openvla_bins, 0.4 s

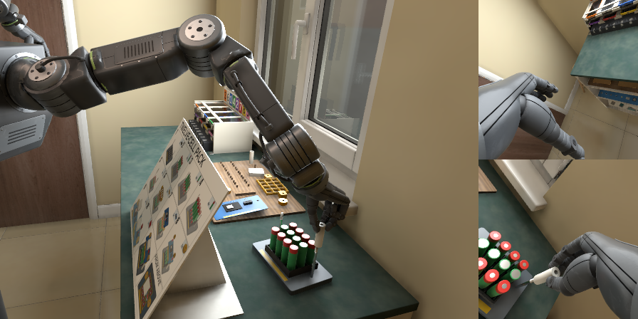R 163 131 654, 1 94 34, 85 -18 49, 8, tips 13 28 104, 20 50 106, 5 48 105, -9 36 48, -18 35 43. L -683 -333 1116, -6 93 37, -28 34 -90, 81, tips 13 10 103, 18 -89 104, 3 -90 105, -11 -90 102, -24 -88 86. Base. Camera 500, 6 -92 -38

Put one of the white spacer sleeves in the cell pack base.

125 162 142 129 127 128 0 128 128 128 128 128 128 128 128 128 128 128 128 128 128 128 128 128 128 128 128 128 255 128 128 128 128 128 128 128 128 128 128 128 128 128 128 128 128 128 128
